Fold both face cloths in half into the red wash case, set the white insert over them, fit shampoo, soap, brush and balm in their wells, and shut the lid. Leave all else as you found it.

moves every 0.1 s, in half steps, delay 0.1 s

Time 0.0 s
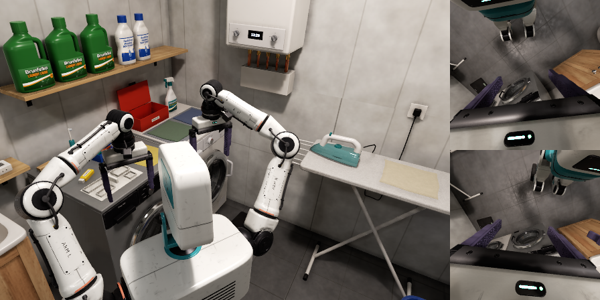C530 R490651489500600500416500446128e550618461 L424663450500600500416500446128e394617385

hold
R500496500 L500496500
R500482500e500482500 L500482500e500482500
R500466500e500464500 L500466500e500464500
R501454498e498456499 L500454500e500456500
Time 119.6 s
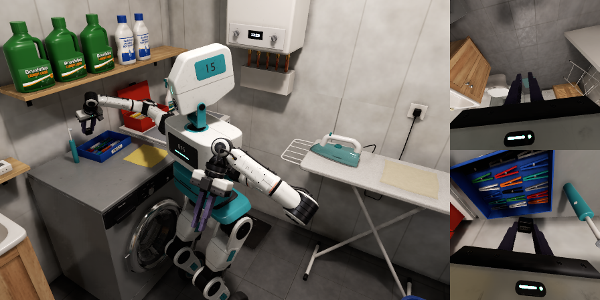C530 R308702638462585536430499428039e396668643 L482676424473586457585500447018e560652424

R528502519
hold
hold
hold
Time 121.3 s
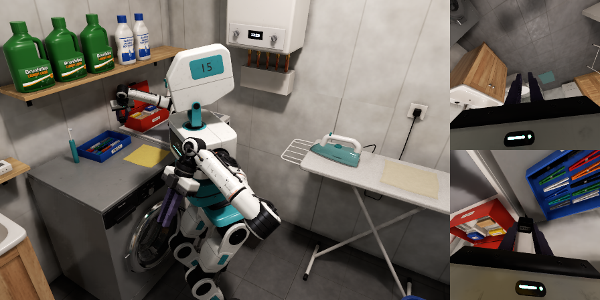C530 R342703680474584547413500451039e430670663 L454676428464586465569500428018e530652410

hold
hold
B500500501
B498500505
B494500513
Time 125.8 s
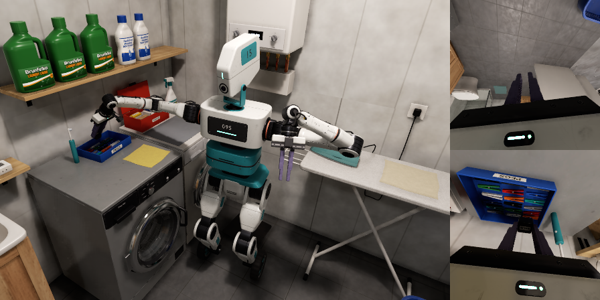C530 R323703632451584523458500409039e402670665 L559676491491586450598500481018e635651523

B500500418
B500500419
B500500421
B500500422
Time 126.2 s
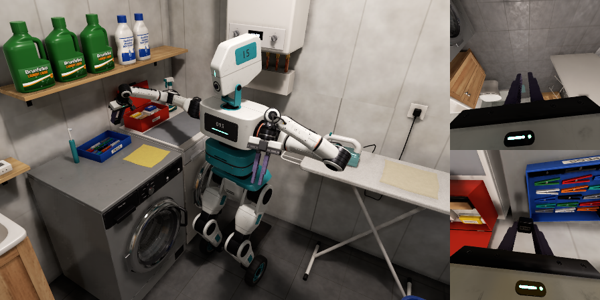C530 R337703680459585534437500423039e422670693 L530676485479586454591500458018e611651497

B500500425
B500500429
B500500433
B500500438
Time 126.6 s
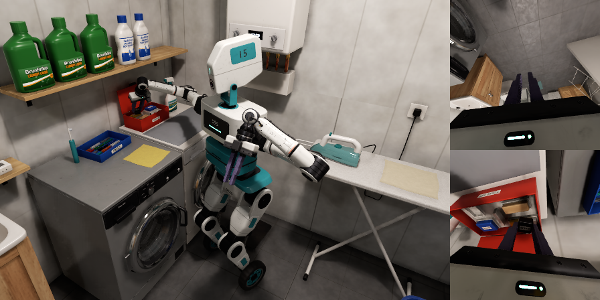C530 R359703720467585542421500439039e445670713 L504676485469586460579500438018e585651479

B500500445
B500500451
R499498497 B500500458
B500500465
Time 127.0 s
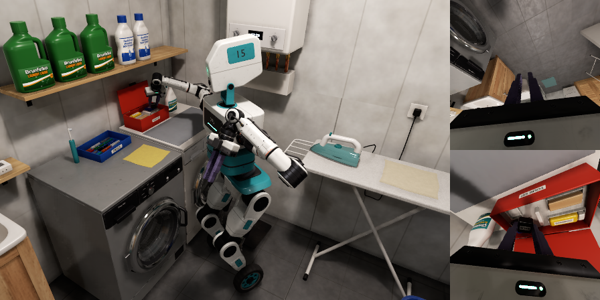C530 R381703745475584547412500453039e466670724 L485676490463586466567500426018e563651469

L501500498 B500500474
B500500482
R498500499 L503500499 B500500490
R499500497
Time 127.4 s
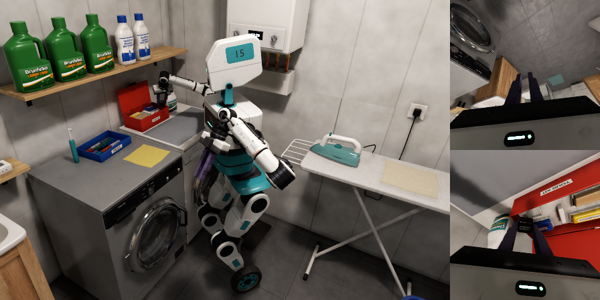C530 R391703754478584549409500459039e476670728 L477676492461586469562500421018e551652466

R499500497
hold
hold
hold
R477500499494484498500
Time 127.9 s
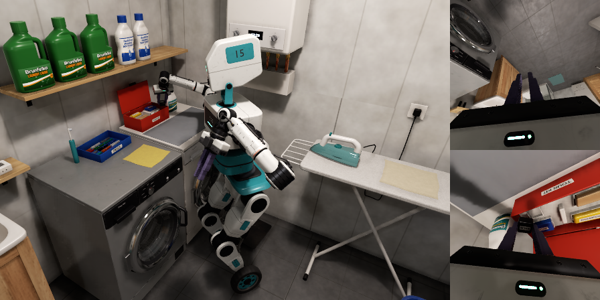C530 R391703754478584549409500460039e476670729 L477676492460586469562500421018e551652466

R454500498487468494500
R449502501484456491500
R456502501485448489500
R478500495485444487500
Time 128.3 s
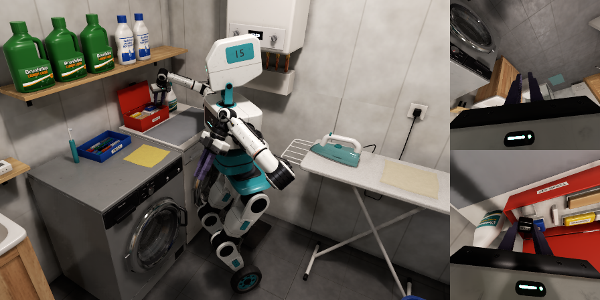C530 R384703754473589537419500441039e472668728 L477676492460586469562500421018e551652466

R501504490486446483500
R517516493490458486500
R518528495495472490500e506512500
R513538498e510514501
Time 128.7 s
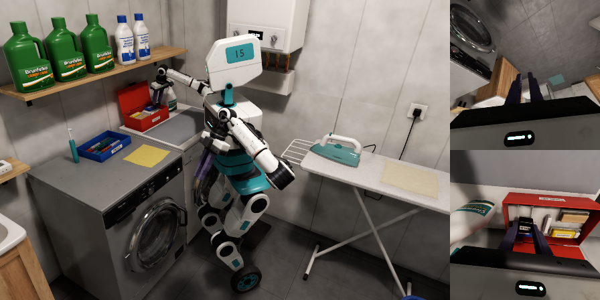C530 R382705753473595517447500415039e470666728 L477676492460586469562500421018e551652466

R506540500499498497500
R502526501
hold
hold
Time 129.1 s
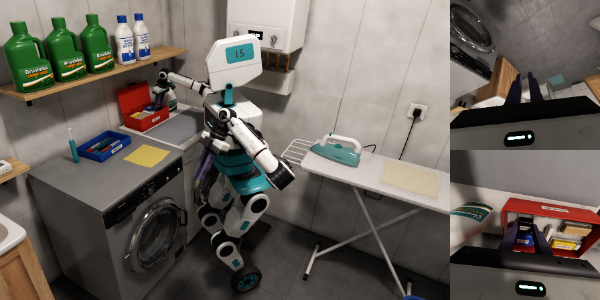C530 R384712752475596514452500413039e472668728 L477676492460586469562500421018e551652466

hold
R500502500500498500500
R500508500
R500510500
R500510500501500503500
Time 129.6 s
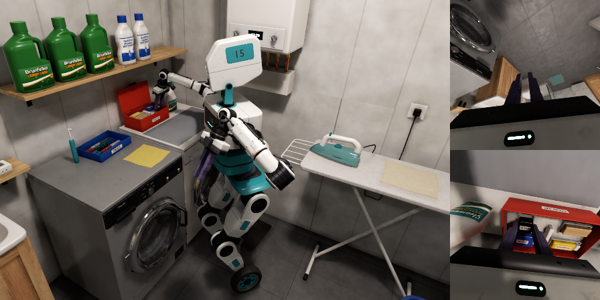C530 R384713752475596514452500412039e472669728 L477676492460586469562500421018e551652466

R500512500
R500512500500500500500
R501510498
R500510500
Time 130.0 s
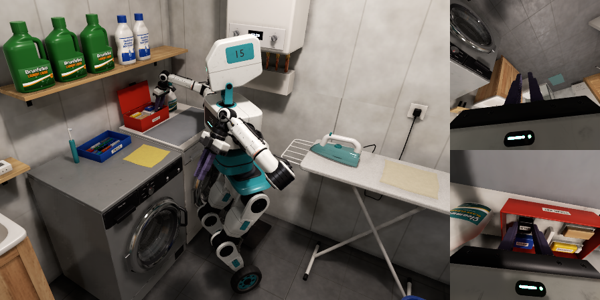C530 R384715752474595514452500412039e473669728 L477676492460586469562500421018e551652466

R500512500
R500508500
R500500500
hold
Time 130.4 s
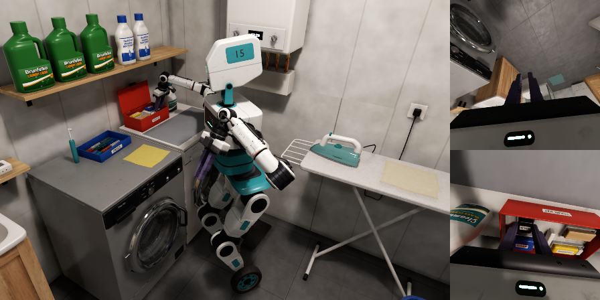C530 R384717752474596514452500412039e473669728 L477676492460586469562500421018e551652466

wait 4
R500500500500500500510
R500500500500500500508
hold
hold
hold
R500480500
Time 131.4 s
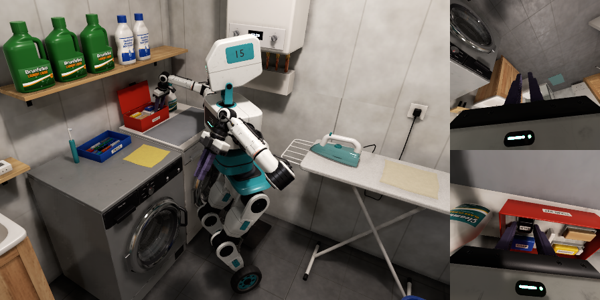C530 R384717752474596514452500412047e473669728 L477676492460586469562500421018e551652466

R500454500
R490434497505500506500
R478426497508500515533
R454420494516500530500
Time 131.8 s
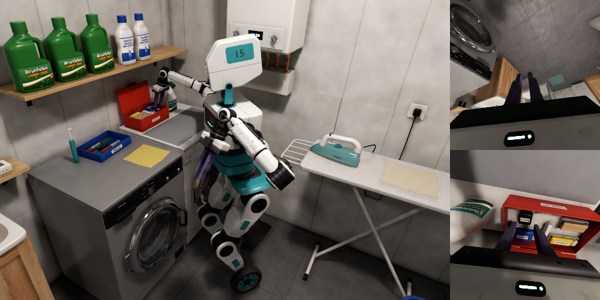C530 R383706752471594516452500412047e472668728 L477676492460586469562500421018e551652466

R430414491526500546500e515516500
R418406489530500553500
R415396490530500553500
R418396493526500550500
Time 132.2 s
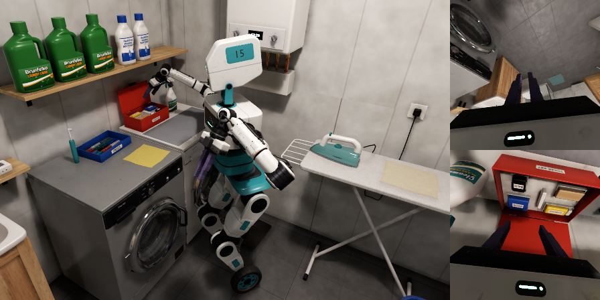C530 R367686750442575532452500412080e474670728 L477676492460586469562500421018e551652466

R422404495526500546500
R435420494522500538500
R451438495516500530500e490506497
R471464497511498520500e494506498
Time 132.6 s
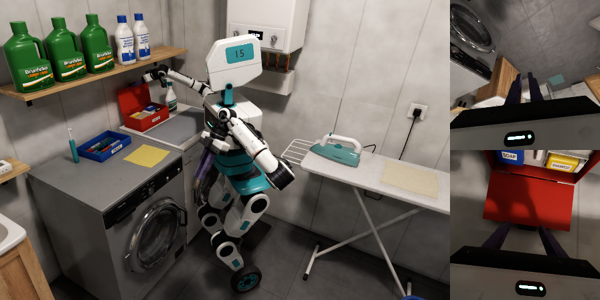C530 R352667749423547543452500412080e471668728 L477676492460586469562500421018e551652466

R490486499
hold
hold
R484508510
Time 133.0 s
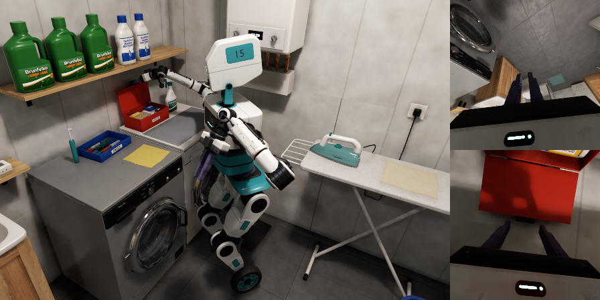C530 R350663749420541544452500412080e471669728 L477676492460586469562500421018e551652466

R469516518
R464520520498502499500
R469516518
R482510509
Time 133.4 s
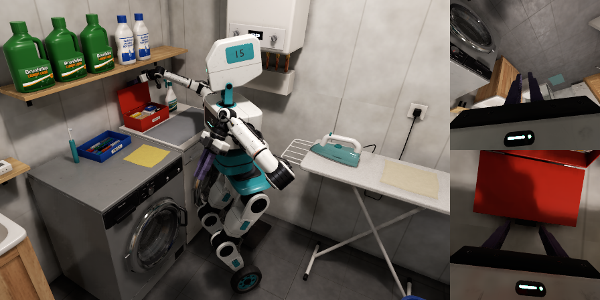C530 R343667752420541544452500412080e467667727 L477676492460586469562500421018e551652466

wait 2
R502500501500500500497
R500500500500500500496
R500500500
hold
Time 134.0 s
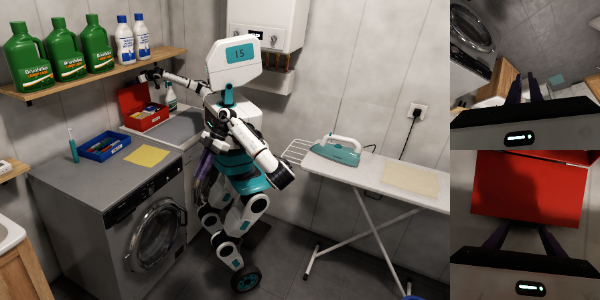C530 R342668753420541544452500412080e466666727 L477676492460586469562500421018e551652466

R500500500500500500497
hold
R500500500500500500497
hold
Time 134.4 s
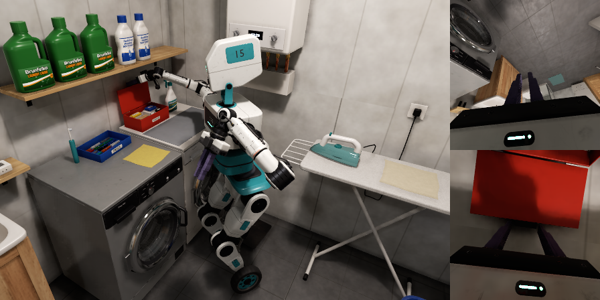C530 R342668753420541544452500412072e466666727 L477676492460586469562500421018e551652466

R500500500500500500497
hold
R500500500500500500497
hold
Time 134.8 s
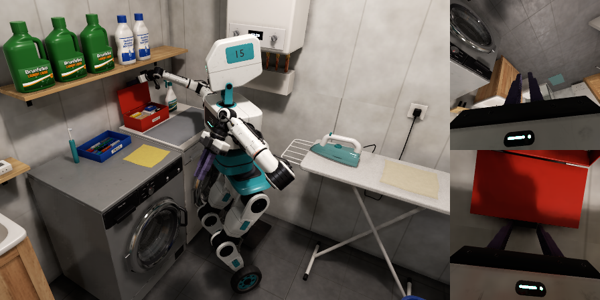C530 R342668753420541544452500412066e466666727 L477676492460586469562500421018e551652466

R500500500500500500497
hold
R500500500500500500497
hold
hold
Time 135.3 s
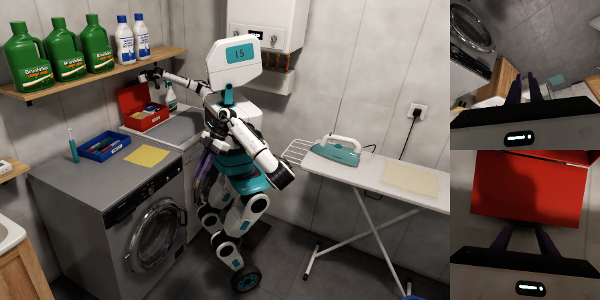C530 R342668753420541544452500412060e466666727 L477676492460586469562500421018e551652466

hold
R528498486495500490500
R558500468488500477500
R576508459484500470500
R581518456483500467500
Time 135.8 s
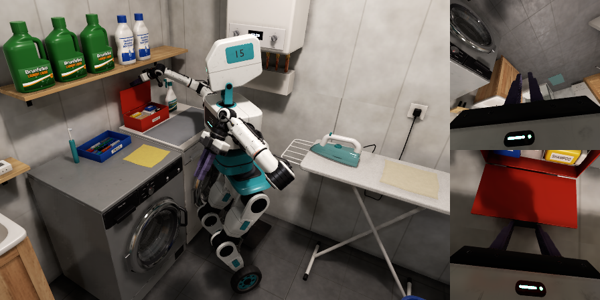C530 R350668748425552541452500412060e467666727 L477676492460586469562500421018e551652466

R581530456483500467500e508510500
R580540458484500470500
R573550462489500480500
R566556464495500488500
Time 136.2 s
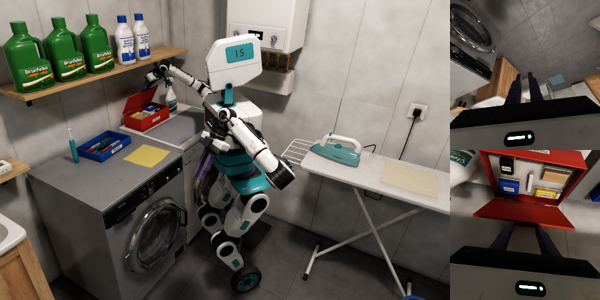C530 R367675739438571534452500413060e469668728 L477676492460586469562500421018e551651466

R560566468497500491500
R551570472497500491500
R543574478496500492500e545528497
R535574482496500492500
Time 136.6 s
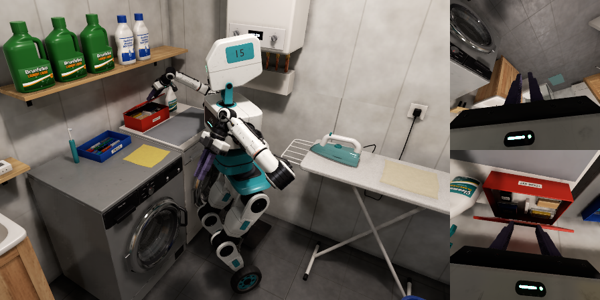C530 R380689732443575532451500413060e481673728 L477676492460586469562500421018e551652466

R525566487498500493500
R518556491498500493500
R510544495
R508536496499500496500
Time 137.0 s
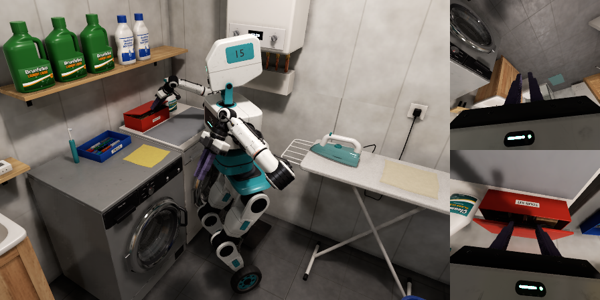C530 R384703730445578530452500413060e489677728 L477676492460586469562500421018e551652466

R505530497499500496500e504506499
R503528499e503508499
R502522501
R502518501499500497500
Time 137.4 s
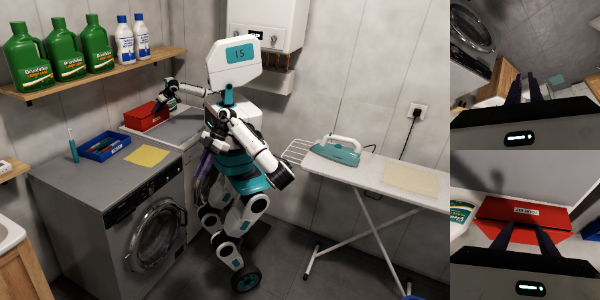C530 R385709729446579530452500413060e491679727 L477676492460586469562500421018e551652466

hold
R500508500
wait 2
R500502500500500500500
hold
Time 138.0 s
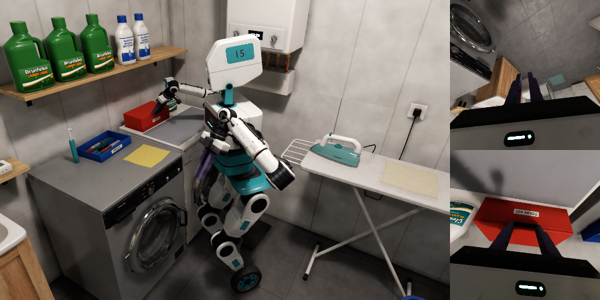C530 R385710729446579529452499413060e491679727 L477676492460586469562500421018e551652466

hold
hold
R500500500500500500500
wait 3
R500500500500500500520
hold
hold
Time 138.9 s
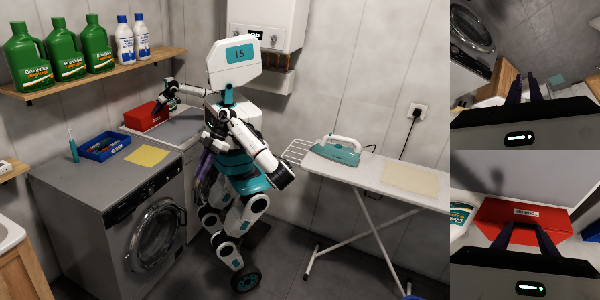C530 R385710729446579530452499413060e492679727 L477676492460586469562500421018e551652466

hold
R503496499
R513482493499500497500
R520466489499500496500
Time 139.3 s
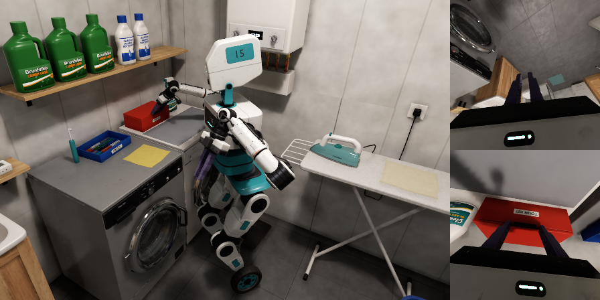C530 R386710729446579530452500413080e492679727 L477676492460586469562500421018e551652466

R523448486496500492500
R526436485493500487500
R526426485491500482500e446476506
R526422485488500477500e441468507
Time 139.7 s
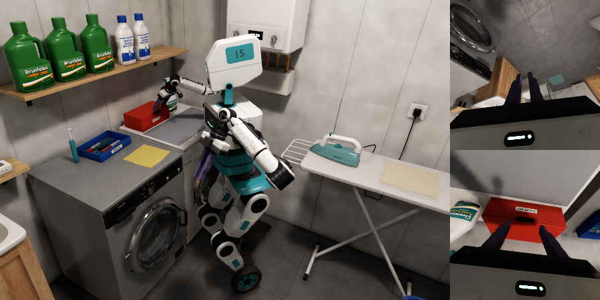C530 R391699726450582527452500412080e489676728 L477676492460586469562500421018e551652466

R521434488489500480500e450458505
R514454490492500485500e465460504
R508478494
hold
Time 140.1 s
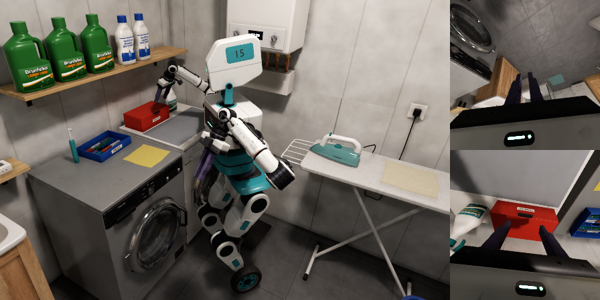C530 R395685724462590521452500412080e479668729 L477676492460586469562500421018e551652466

hold
hold
hold
hold
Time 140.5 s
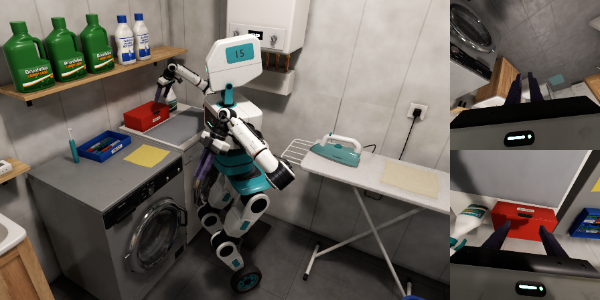C530 R396684723463591520452500412080e478668729 L477676492460586469562500421018e551652466

hold
hold
hold
hold
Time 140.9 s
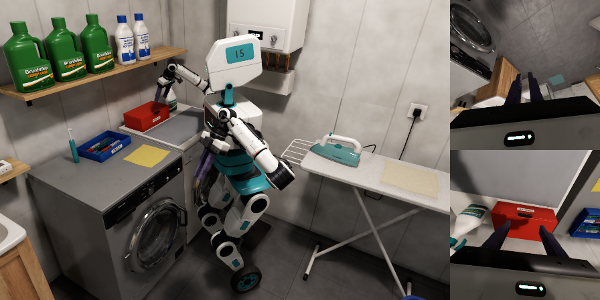C530 R396684723463591520452500412080e478668729 L477676492460586469562500421018e551652466

done
